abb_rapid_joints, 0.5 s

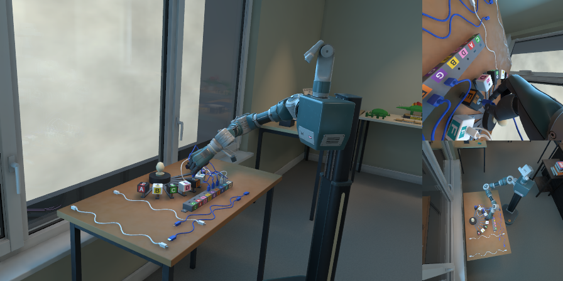R joints 50 46 -67 111 21 -75 14, 566 -171 105, 27 -54 -80, 81 58 -12, 1, tips 18 36 125, 16 57 126, 6 45 63, -10 43 56, -22 42 51. Torso joints 733. Base. Camera 959 1428 714, -27 -93 -26, -96 26 7
MoveAbsJ [50.1,46.2,-67.1,111.4,20.8,-75.2,13.7], vmax, fine, tool0;
g_MoveTo 0.6;
Set_thumb [18.2,35.5,124.6];
Set_index [15.7,57.4,126.5];
Set_middle [6.2,44.8,62.8];
Set_ring [-9.8,43.4,55.6];
Set_little [-21.8,41.6,50.9];
Set_torso [733.0];
Set_base [0.0,0.0,0.0];

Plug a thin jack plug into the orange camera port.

MoveAbsJ [49.8,46.1,-67.2,111.2,20.4,-75.0,13.8], vmax, fine, tool0;
g_MoveTo 0.0;
Set_thumb [18.6,48.3,120.4];
Set_index [18.1,43.2,121.5];
Set_middle [6.1,44.6,62.9];
Set_ring [-10.2,43.0,55.8];
Set_little [-21.6,41.6,50.7];
Set_base [-0.1,0.0,0.0];
